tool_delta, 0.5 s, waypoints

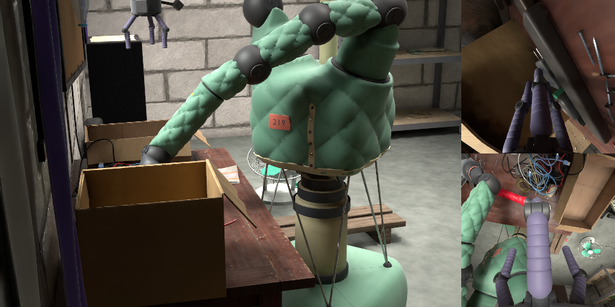R -234 222 1755, 0 100 0, -83 0 55, 102. L -224 598 1345, -7 47 -88, 3 88 47, 21. Camera 639, -1 29 96, 100 2 0

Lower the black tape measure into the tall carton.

R501500500 L355524470500496499501
